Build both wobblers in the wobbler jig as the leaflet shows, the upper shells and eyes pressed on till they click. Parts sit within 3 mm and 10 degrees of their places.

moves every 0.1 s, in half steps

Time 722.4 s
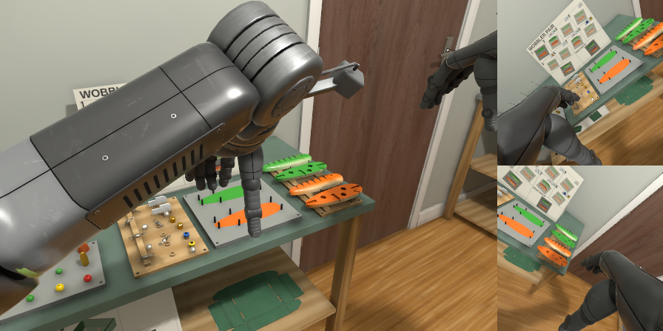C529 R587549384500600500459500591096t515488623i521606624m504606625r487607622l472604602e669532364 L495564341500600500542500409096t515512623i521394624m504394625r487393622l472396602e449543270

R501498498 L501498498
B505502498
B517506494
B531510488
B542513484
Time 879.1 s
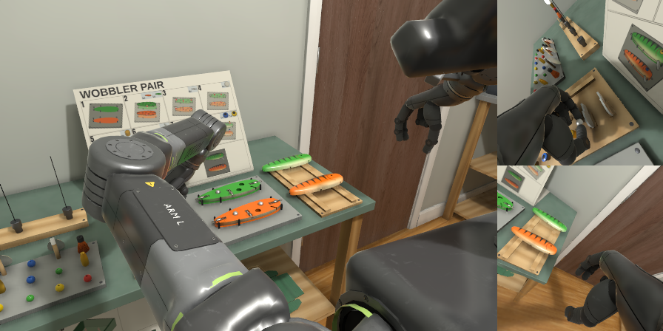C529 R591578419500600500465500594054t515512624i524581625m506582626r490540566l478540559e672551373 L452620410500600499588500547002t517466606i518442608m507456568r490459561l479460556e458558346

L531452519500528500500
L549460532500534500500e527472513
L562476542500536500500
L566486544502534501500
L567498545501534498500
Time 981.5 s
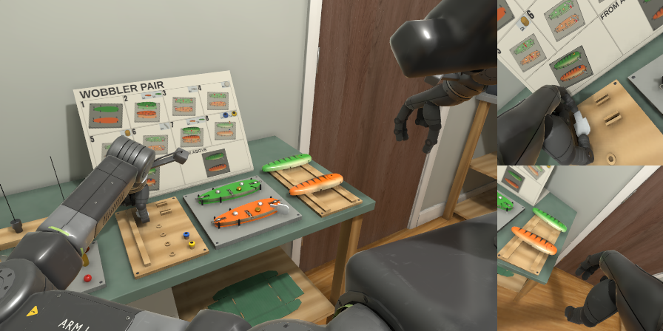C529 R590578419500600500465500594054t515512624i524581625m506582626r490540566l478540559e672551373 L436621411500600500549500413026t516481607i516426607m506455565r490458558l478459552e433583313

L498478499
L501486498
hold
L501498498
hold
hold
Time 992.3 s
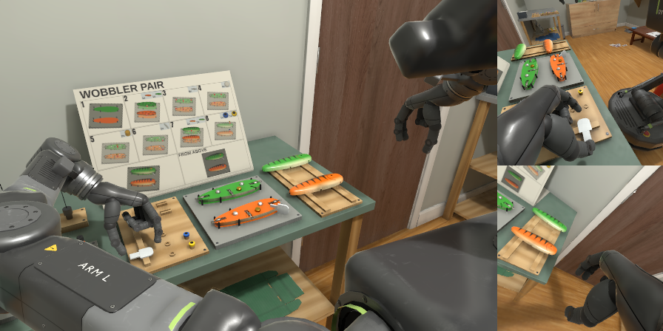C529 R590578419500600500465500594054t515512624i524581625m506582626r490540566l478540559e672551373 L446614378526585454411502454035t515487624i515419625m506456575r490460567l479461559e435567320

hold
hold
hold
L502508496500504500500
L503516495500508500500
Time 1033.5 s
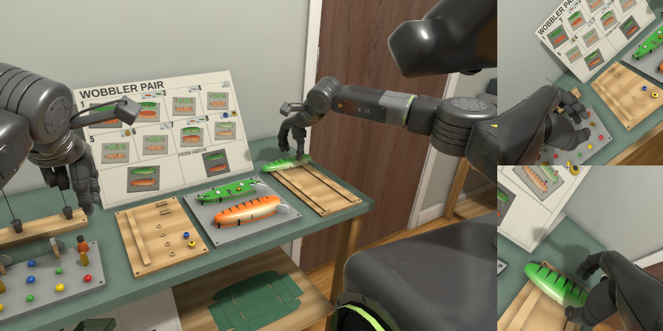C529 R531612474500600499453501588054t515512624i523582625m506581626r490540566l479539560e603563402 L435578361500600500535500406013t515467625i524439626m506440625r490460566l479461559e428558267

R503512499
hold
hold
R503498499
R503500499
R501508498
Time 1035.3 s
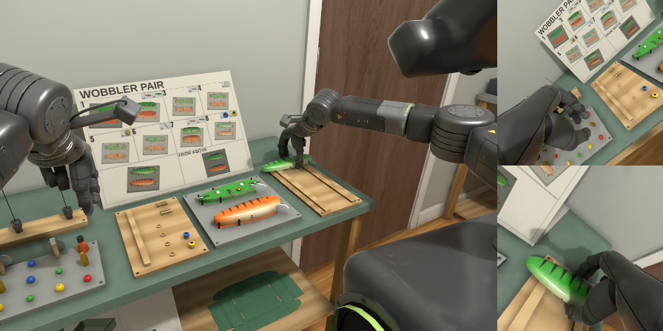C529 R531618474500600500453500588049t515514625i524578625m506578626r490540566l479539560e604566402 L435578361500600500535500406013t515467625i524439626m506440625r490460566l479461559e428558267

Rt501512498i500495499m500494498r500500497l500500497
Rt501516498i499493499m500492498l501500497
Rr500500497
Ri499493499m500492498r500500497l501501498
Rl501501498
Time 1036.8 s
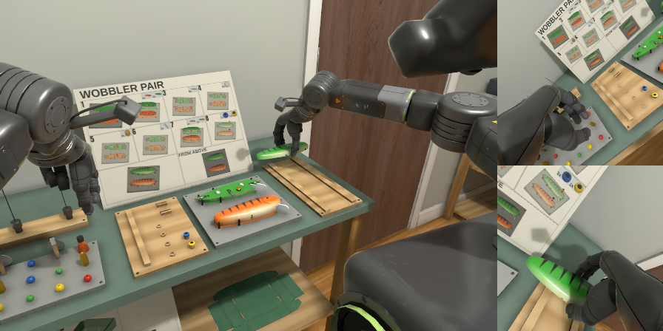C529 R525606468500600500452500588047t515516624i523577625m506578625r490542557l478541552e603560401 L436578361500600500535500406013t515467625i524439626m506440625r490460566l479461559e428558267

R428476427
R427490424
R426500422497500501500e459484490
R424498423
R424498423
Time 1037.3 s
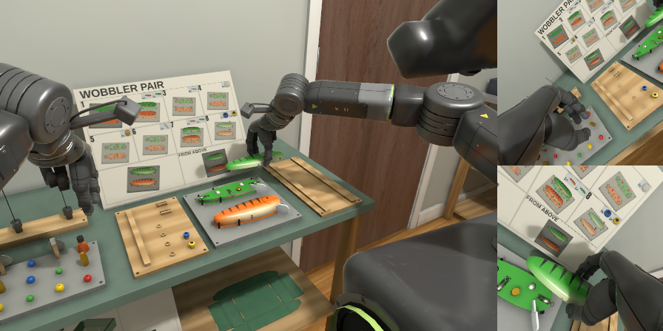C529 R505604449499600499453501588047t515516624i523577625m506578625r490543556l478542551e593555399 L435578361500600500535500406013t515467625i524439626m506440625r490460566l479461559e428558267

R426502422499498502500
R434512429
R443524438
R465532462
R488534483
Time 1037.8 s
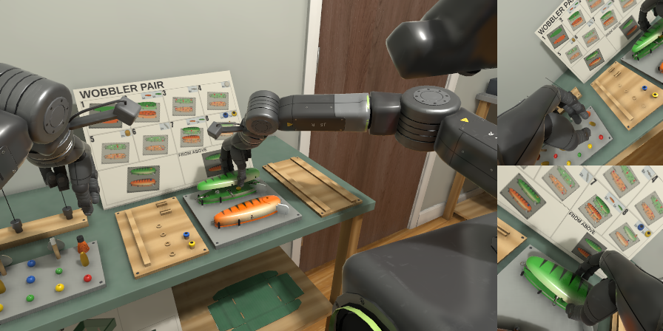C529 R491610434499600499452501588047t515516624i523577625m506578625r490543556l478542551e582556395 L435578361500600500535500406013t515467625i524439626m506440625r490460566l479461559e428558267

R501522498499500502500
hold
R503496499
hold
hold
hold
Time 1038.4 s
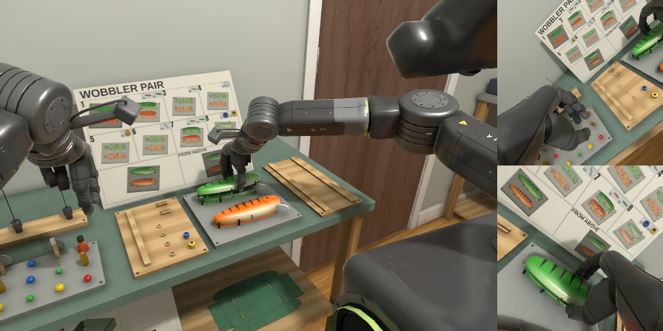C529 R491612434498600498452501588047t515516624i523577625m506578625r490543556l478542551e582558396 L435578361500600500535500406013t515467625i524439626m506440625r490460566l479461559e428558267

R503502499
R503508499498502499500
R503508499t499515498
R503504499
R503502499
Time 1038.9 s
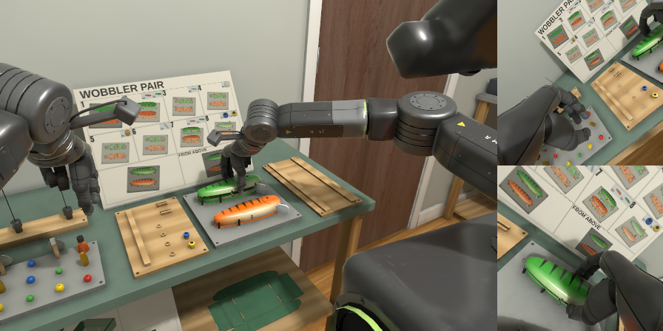C529 R491614434499600497453502588046t514516624i523577625m506578625r490543556l478542551e581559396 L435578361500600500535500406013t515467625i524439626m506440625r490460566l479461559e428558267

R504500500
R504500502
R504500502t502515498
R504500502
R504500502
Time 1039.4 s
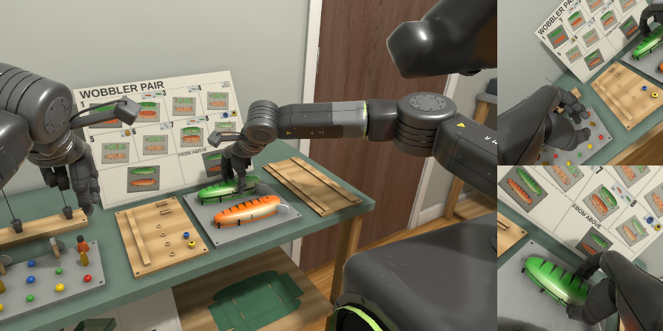C529 R491614435499600497452502588047t514516624i523577625m506578625r490543556l478542551e581559396 L435578361500600500535500406013t515467625i524439626m506440625r490460566l479461559e428558267

R503500499501500498500
R502500496
R502500496503500497500
R502500496
hold
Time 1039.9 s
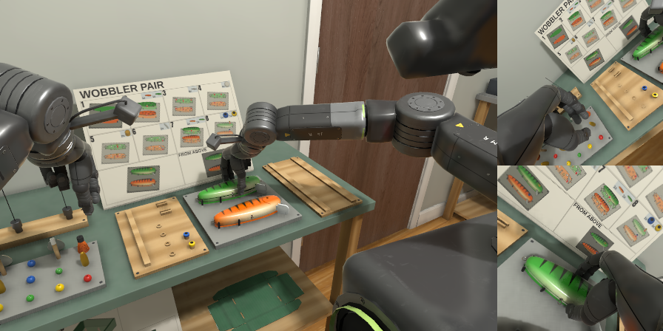C529 R491615435500600499453501588047t515516625i523577625m506578625r490543556l478542551e580559395 L435578361500600500535500406013t515467625i524439626m506440625r490460566l479461559e428558267

R503500499
hold
hold
hold
Rt500508499i500497500m500496500
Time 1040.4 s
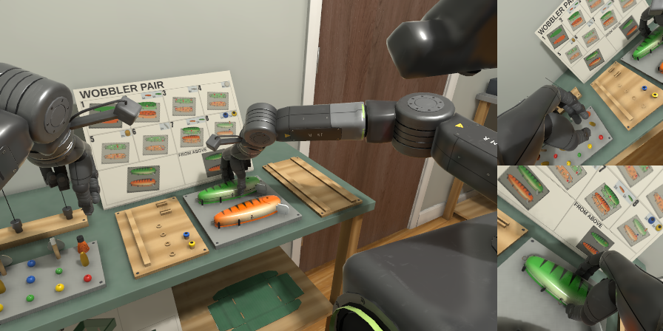C529 R491615435500600499453501588047t515516625i523577625m506578625r490543556l478542551e580559395 L435578361500600500535500406013t515467625i524439626m506440625r490460566l479461559e428558267

Rt499500500i500499500m500499500
Rt500499500i500501500m500501500
Rt500498500i500502500m500502500
Rt500498500i500503500m500503500
Rt500498500i500503500m500503500
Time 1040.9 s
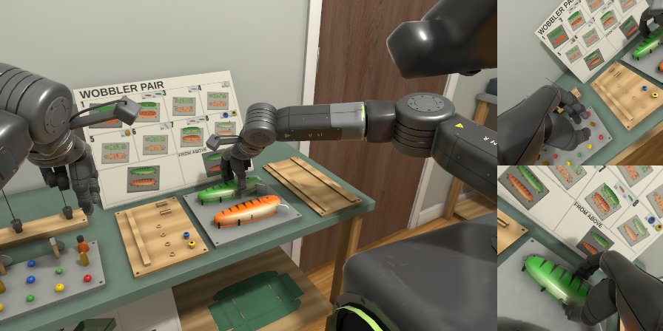C529 R491615435500600499453501588052t515513625i524580625m506580625r490543556l478542551e580559395 L435578361500600500535500406013t515467625i524439626m506440625r490460566l479461559e428558267

Rt500498500m500502500
Rr500498504l500498503
R503492499r500499503l500499503
R503480497r500498507l500499503
R503470499l501498504
R503464499502500501500r500500504
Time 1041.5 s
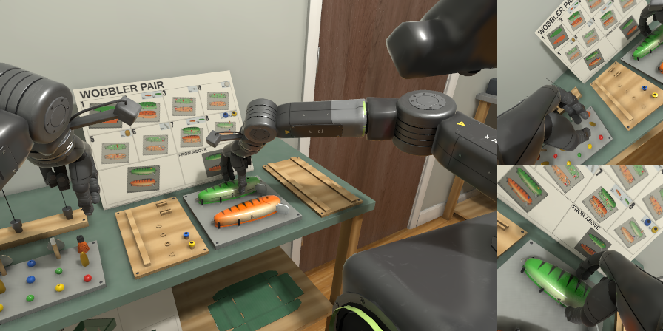C529 R491612435500600499453501588055t515511625i524581625m506582625r490541562l478540555e580558395 L435578361500600500535500406013t515467625i524439626m506440625r490460566l479461559e428558267

R501470498r500500502l501499503
Rr500500502
Rl500500502
R503498499r500500502
Rr500499501l500500502
Rt500503500i500497500m500497500
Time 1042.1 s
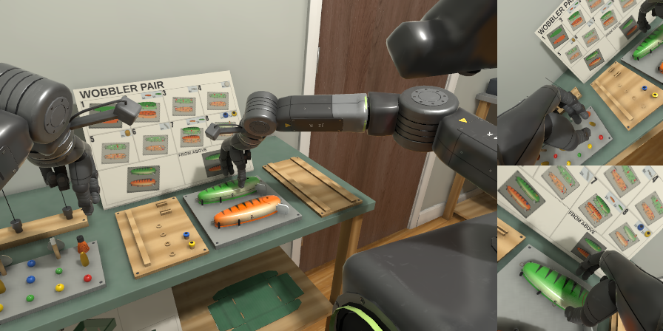C529 R491609435500600500453501588055t515511625i524581625m506582625r490541566l478539559e580556395 L435578361500600500535500406013t515467625i524439626m506440625r490460566l479461559e428558267

R498496495t500508500i500492500m500492500
R493498492t500512500i500488500m500488500
R493498492t500512500i500488500m500488500
Rt500511500i500488500m500488500
Rt500511500i500488500m500488500
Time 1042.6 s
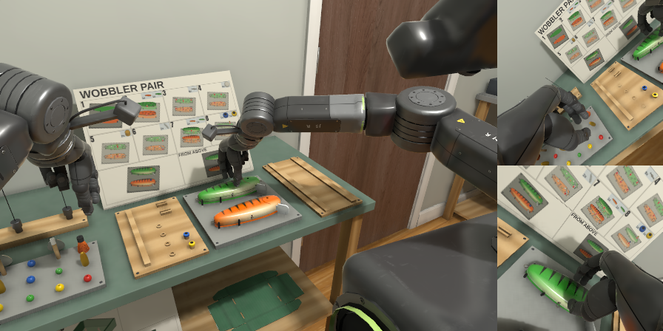C529 R489609434500600500453501588030t515523625i524569625m506569625r490540566l478539560e579556394 L435578361500600500535500406013t515467625i524439626m506440625r490460566l479461559e428558267

Rt500511500i500495500m500495500
Rt500504500i500495500m500494500
Rt500505500i500497500
Rt500503499m500496499
Rt500502499m500499499
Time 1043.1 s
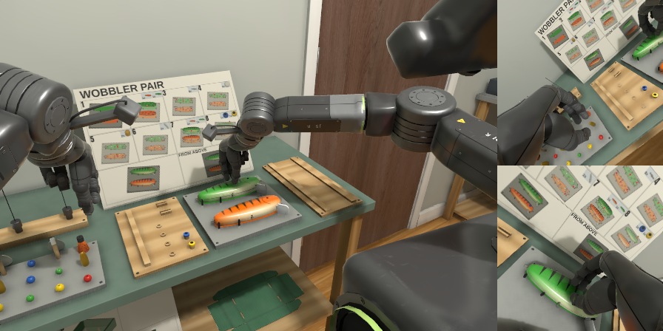C529 R489609434500600500453500588008t515535625i524558625m506558625r490540566l478539560e579556394 L435578361500600500535500406013t515467625i524439626m506440625r490460566l479461559e428558267

Rt500501500
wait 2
R503504499
R503510499
R503514499
R503514499
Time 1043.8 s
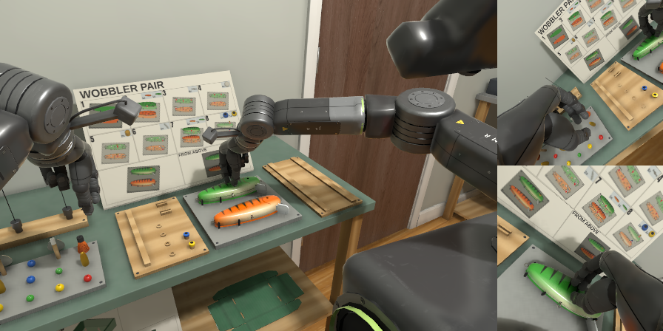C529 R489611434500600500453500588007t515536625i524558625m506558625r490540566l478539560e579557395 L436578361500600500535500406013t515467625i524439626m506440625r490460566l479461559e428558267

R503520499
R503526499
R503532499
R503538499
hold
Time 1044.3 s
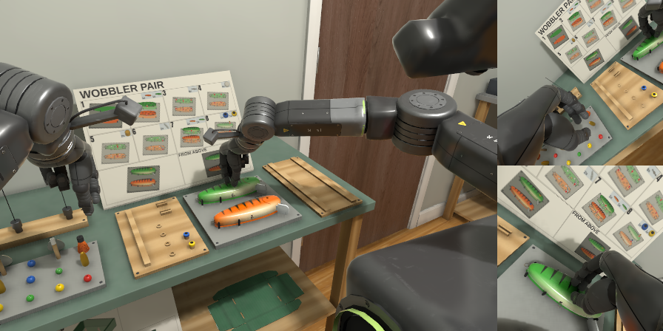C529 R489611434499600500453500588007t515536624i524558625m506558625r490540566l478539560e579558395 L436578361500600500535500406013t515467625i524439626m506440625r490460566l479461559e428558267

hold
R502526501
R502516501t501499500
R502506501
R503494499
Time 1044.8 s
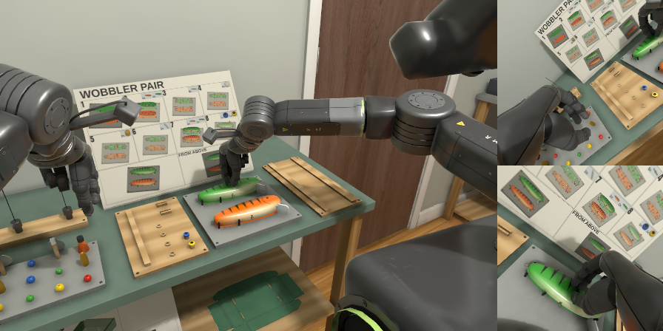C529 R489611434500600499453501588007t515536624i524557625m506558625r490540566l478539560e579557395 L436578361500600500535500406013t515467625i524439626m506440625r490460566l479461559e428558267

R503488497
R503484497i500501500
R503486497
hold
R503496499t500501500
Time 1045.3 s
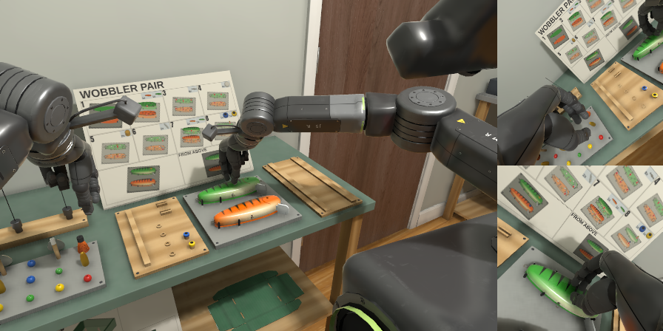C529 R489609434500600500453500588008t515535624i524558625m506558625r490540566l478539560e579556394 L436578361500600500535500406013t515467625i524439626m506440625r490460566l479461559e428558267

hold
hold
Lt500501500i500498500
Lt499510502i499487502m499507494
Lt499526502i497472502m499518475
Lt500538499i495462499m500517459
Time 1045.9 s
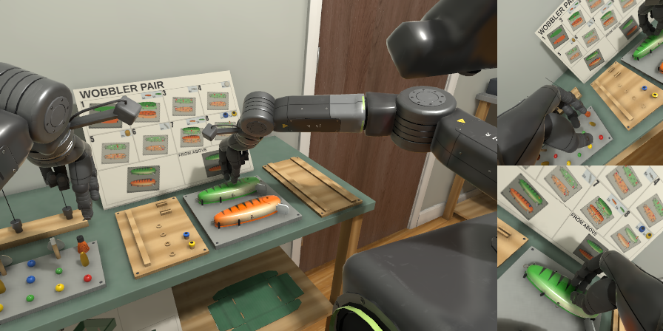C529 R489609434500600500453500588007t515536624i524558625m506558625r490540566l478539560e579556394 L435578361500600500535500406024t515476627i523426628m505448617r490460566l479461559e428558267

Lt500536497i495468496m501508459
Li494481495m501501476
hold
Li497497499m500499496
Lm500499497
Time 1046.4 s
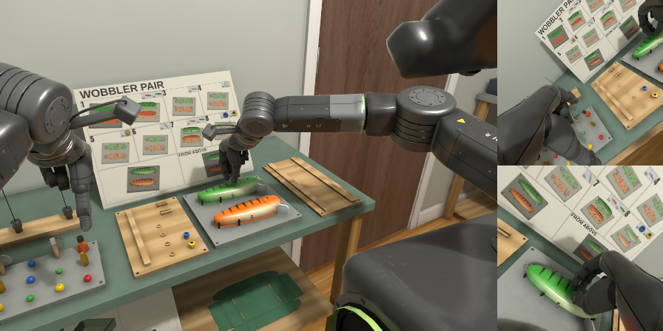C529 R489609434500600500453500588007t515536624i524558625m506558625r490540566l478539560e579556394 L435578361500600500535500406070t515512623i516397625m506457577r490460566l479461559e428558267

hold
hold
R507480499t500494500i500506500m500506500 L513508506t501490501i500505501e502492501
R515462496t500488500i500512500m500512500 L526518514500502500500t501485501i500511501
R541448493500502500500t500483500i500516500m500516500 L543532527502508501500t500485499i499515499
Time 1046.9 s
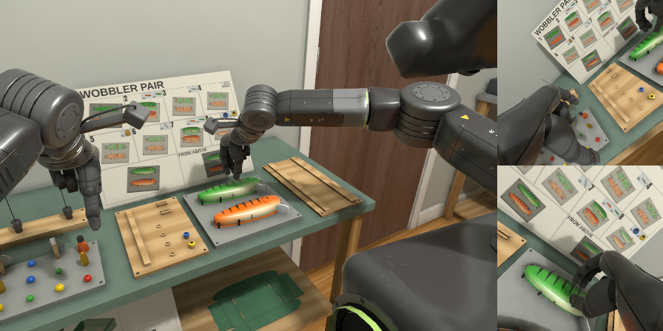C529 R490605434500600500453500588016t515531624i524563625m506563625r490540566l478539560e580554395 L438580363500600500534500406061t515504624i515400625m506456575r490460566l479461559e428557268

R569446490t500481500i500518500m500518501 L558546536504516502500t500489494i500514494
R589454489500504500500t500483500i500516500m500516501 L567554542504520502500t500489487i500513486
R603464486500504500500 L570558544504520500500t501489484i501512484
R610470483500504500500m500505500 L572560544506520501500t501490488i501511489
R610472483498504499500 L570560544506520501500t501489493i501511495e500492548
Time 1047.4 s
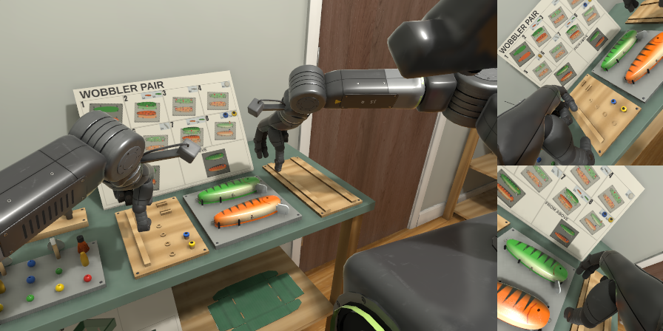C529 R515594430500600501456499590060t515509624i524584625m506584626r490540566l479539560e604546399 L456596375499600504516504401028t516483608i516424608m506456575r490460566l479461559e427556276

R608474482498504499500 L568562543504522500500t500490498i501510500e502488554
R609474484498504499500 L565566541504522500500t501490499i501505500
R609476484498504499500 L553570533504520500500i501505500
R609476484498504499500 L538570522504516500500t500503500i501502499m500500499
R608474482500504500500 L521558512504512500500t499506500i500502500
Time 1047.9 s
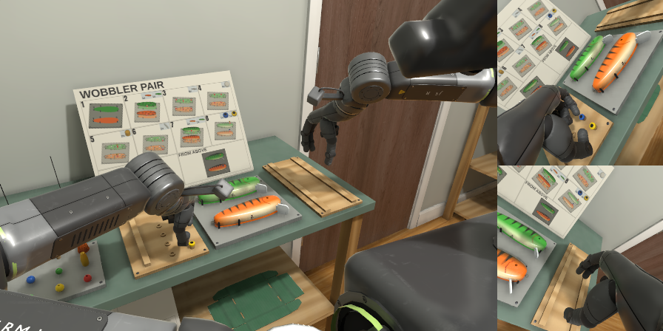C529 R543588426500600500459500591060t515509624i524584625m506584626r490540566l479539560e630543396 L469614384500600506499506400015t517475606i518433608m506456574r490460566l479461559e427556289

R610474483498504499500 L510540502504508500500t500501500i500501500
R610474483498504499500e596500461 L504518500t501497500
R609474484499504497500 L503504499t501496500m500500501
R609474484501504498500 L500498500t500499500i500502500
R609476484500504500500 Lt500498499i501504499m500500498r500500498l500500499
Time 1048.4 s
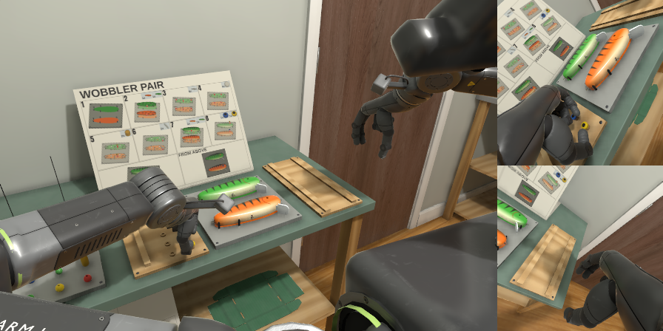C529 R569582422500600500462500593060t515509624i524584625m506584626r490540566l479539560e656545385 L470618384501600508497508400014t518474606i518434608m506457574r490460566l479461559e427558290

R602476484498504499500 Lt499500500i500501500m500499500r500500501l500500501
R593478486498504499500 Lt500498500i500499500m500500501r500500501l500500501
R569482488 Lm500500501
R550486492
R524494496
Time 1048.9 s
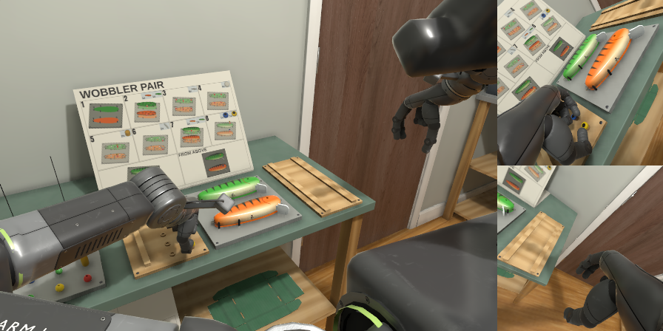C529 R590578419500600500465500594060t515509624i524584625m506584626r490540566l479539560e672551374 L470618384501600508497508400011t517472606i518435608m506456574r490460566l479461560e427558290

hold
hold
hold
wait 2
R499496497 L499498497
hold
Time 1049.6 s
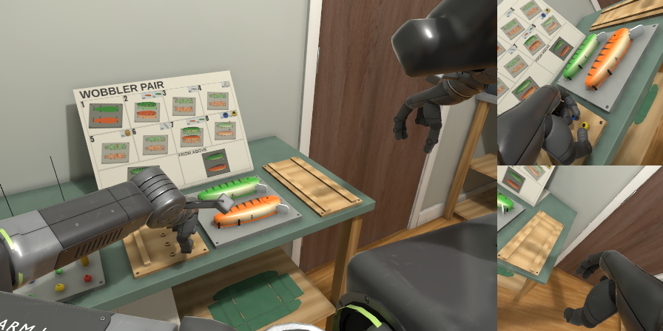C529 R591578419500600500465500594060t515509624i524584625m506584626r490540566l479539560e672552374 L470618384501600508497508400011t517471606i518435608m506456574r490460566l479461560e427558290

hold
hold
L501508498
L501518498
L501520498
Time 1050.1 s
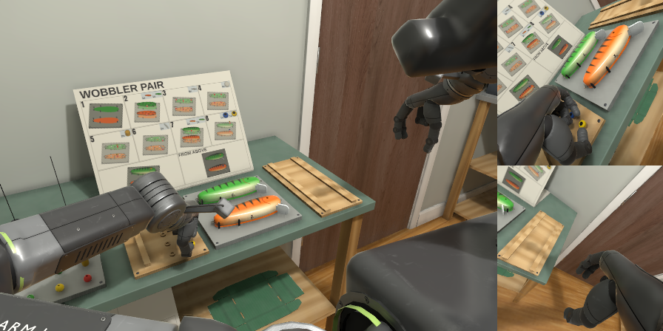C529 R590578419500600500465500594060t515509624i524584625m506584626r490540566l479539560e672552374 L470621384501600508497508400011t517471606i518435608m506456574r490460566l479461560e427559290

L501514498
L501508498
hold
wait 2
Lt500495500i500505500
hold
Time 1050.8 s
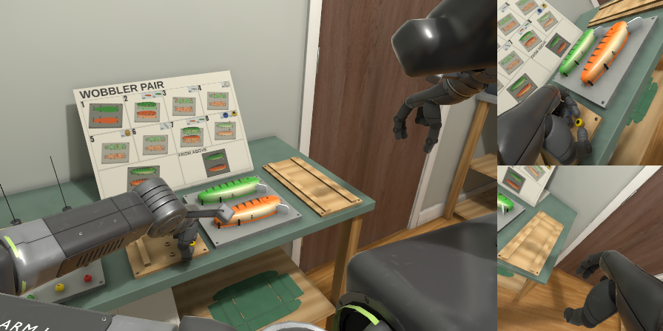C529 R590578419500600500465500594060t515509624i524584625m506584626r490540566l479539560e672552374 L470622384501600508497508400010t517471606i518435608m506456574r490460566l479461560e427560291

Li500505500
Li501505500
Lt500502500i501505500
Lt500504500i501505500
Lt500501499i500501499
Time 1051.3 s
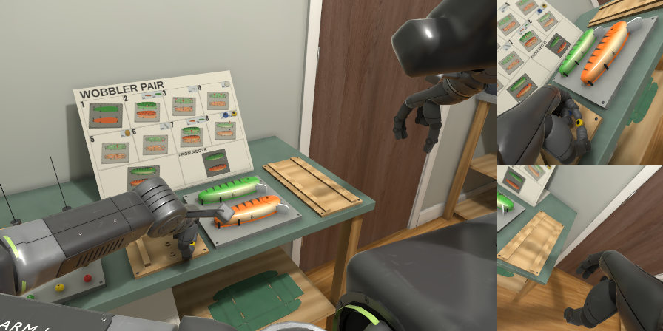C529 R590578419500600500465500594060t515509624i524584625m506584626r490540566l479539560e672552374 L470622384501600508497508400005t517469607i519443608m506457574r490460566l479461560e427560291

Lm500500499r500500498l500500498
Lt500497499i500501499m500500498r500500497
Lm500500497l500500497
Lr500500498
hold
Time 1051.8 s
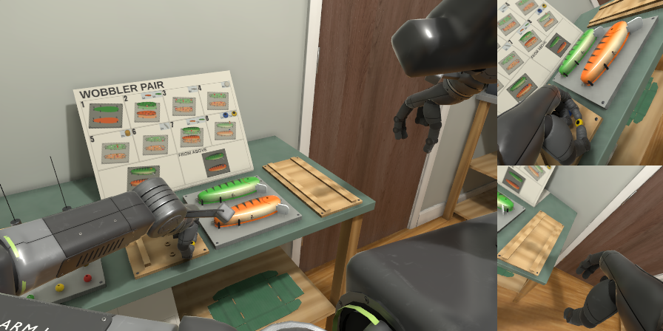C529 R590578419500600500465500594060t515509624i524584625m506584626r490540566l479539560e672552374 L470622384501600508497508400003t517467606i519443608m506456571r490460563l478461557e427560291

Lm500500499
L501496498
L501484498
L502468501
L506448511500506500500e505474509
L515434529500510500500
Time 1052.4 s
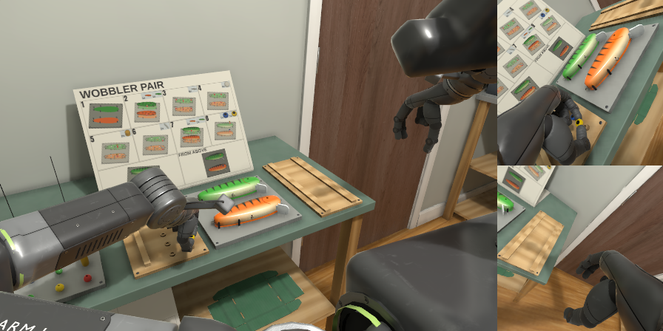C529 R590578419500600500465500594060t515509624i524584625m506584626r490540566l479539560e672552374 L470617385501600508495508400003t517467606i519443608m506456570r490460563l478461557e427558291

L530442558500514500500
L545464583500516500500
L550486596500516500500
L550494601500516500500e541484605
L551498599500516500500e548490602
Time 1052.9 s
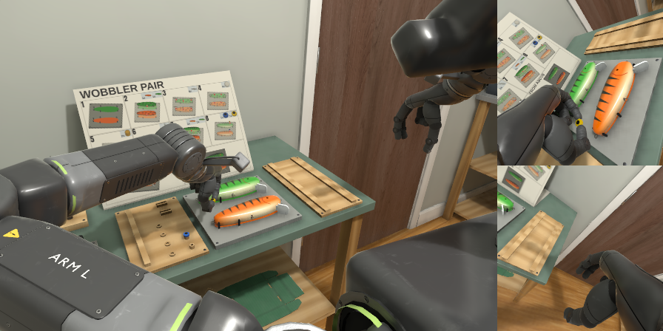C529 R590578419500600499465501594060t515509624i524584625m506584626r490540566l479539560e672552374 L481609406502600507482507402003t517467606i519443608m506456570r490460563l478461557e434551312

L552498601502516501500e553500600
L550500601502516501500e557512595
L549500598503514499500e562518590
L548502595503514499500
L542510586502514501500
